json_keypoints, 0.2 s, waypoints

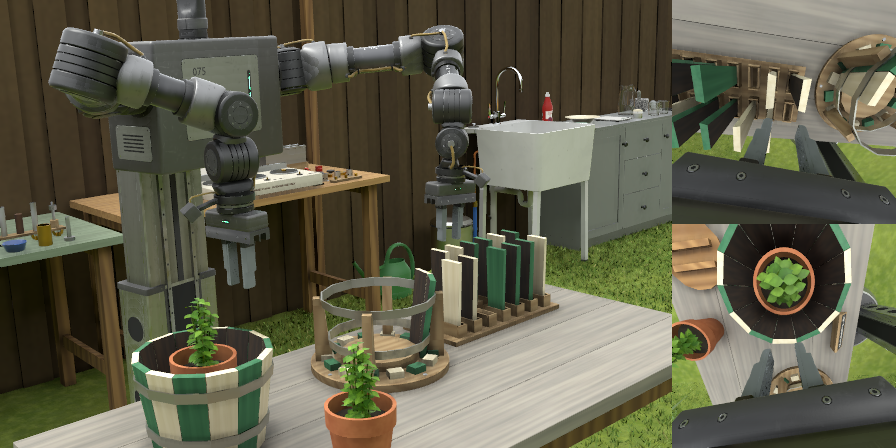R 461 -281 277, 1 1 -100, -100 0 -1, 30. L 483 333 231, -2 -6 -100, -28 -96 6, 32. Base. Camera 1523 -1237 684, -64 73 -22, 76 65 -4
{"right": {"points": [459.6, -281.2, 396.9, 485.3, -280.6, 277.1, 435.7, -280.4, 276.7]}, "left": {"points": [485.4, 339.3, 351.3, 475.8, 307.8, 233.0, 490.1, 357.5, 229.9]}, "base": [0.0, 0.0, 0.000]}

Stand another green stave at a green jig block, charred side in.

{"right": {"points": [459.2, -281.5, 396.5, 484.9, -280.8, 276.6, 435.3, -280.9, 276.3]}, "left": {"points": [460.2, 446.5, 341.0, 452.9, 418.2, 221.8, 464.6, 468.6, 220.4]}, "base": [0.0, 0.0, 0.001]}
